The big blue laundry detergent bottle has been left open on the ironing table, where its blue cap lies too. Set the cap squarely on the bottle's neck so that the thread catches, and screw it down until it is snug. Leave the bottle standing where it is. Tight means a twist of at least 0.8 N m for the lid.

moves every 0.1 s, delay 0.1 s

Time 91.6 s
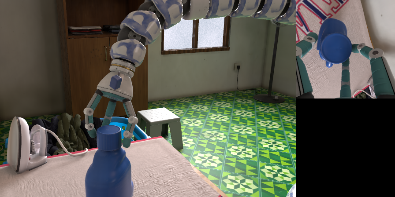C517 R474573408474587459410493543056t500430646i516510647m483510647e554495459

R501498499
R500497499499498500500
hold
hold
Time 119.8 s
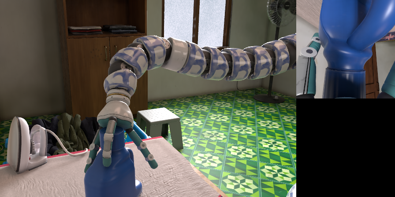C517 R481586397496572431586468461119t500437654i598556627m475511646e543539476

R506507498497495497500
hold
hold
R504507498
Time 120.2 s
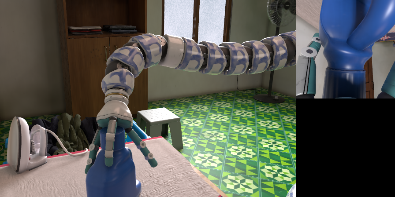C517 R481586397498572430588468464119t500437654i598556627m475511646e542537477

Rt500523502
Rt500517501m500496501
Rt500496498i499500500m480508504
Rt500472487i498499501m449530497
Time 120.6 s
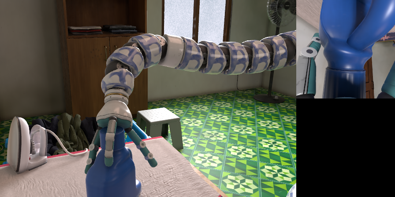C517 R481586397498572430588468464124t500436654i597556627m469514648e542537477

Rt500459477i498499501m443536488
Rt500462477m456529485
Rt500478483i501501499m473519483
Rt500491492m485510488
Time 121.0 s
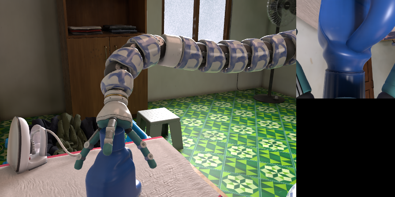C517 R481586397500571430587466465142t500393629i594554630m411551635e541536477

Rm491506492
R503504498
R503492498
R503476499499500501500
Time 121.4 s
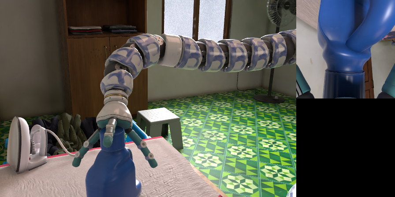C517 R482585397500571430587465465142t500391627i595555629m405555629e541536477

R504455501
R507438504
R511429508
R517429511
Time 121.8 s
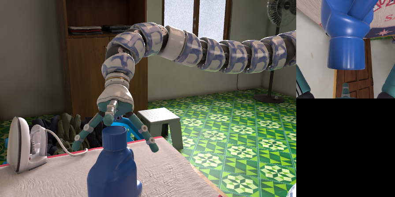C517 R484567398499571429588467465142t500391627i595555629m405555629e542532478

R522432515
R528438519
R530449520
R529460519
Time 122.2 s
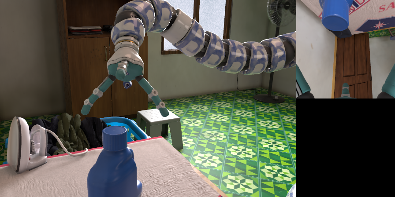C517 R490550403498571429587467465142t500391627i595555629m405555629e543528483

R523475514
R514486508
hold
R503497501
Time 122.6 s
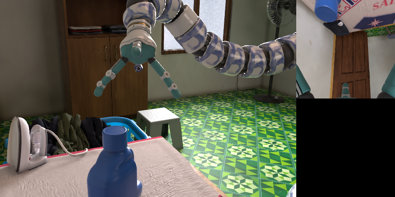C517 R496544407499571429587466465142t500391627i595555629m405555629e544528486

hold
hold
hold
hold
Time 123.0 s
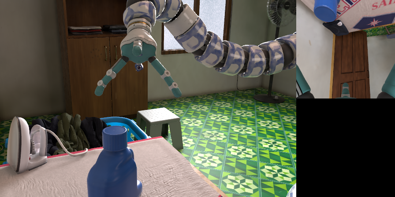C517 R496543407499571429587466465142t500391627i595555629m405555629e544528486

hold
hold
hold
hold
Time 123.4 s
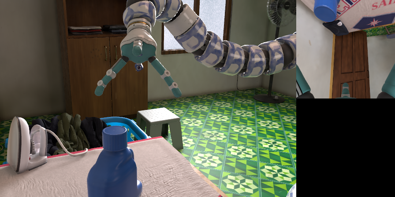C517 R496543407499571429587466465142t500391627i595555629m405555629e544528486

hold
hold
hold
hold
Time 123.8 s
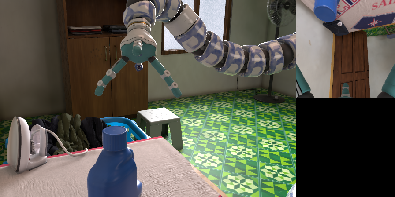C517 R496543407499571429587466465142t500391627i595555629m405555629e544528486

done
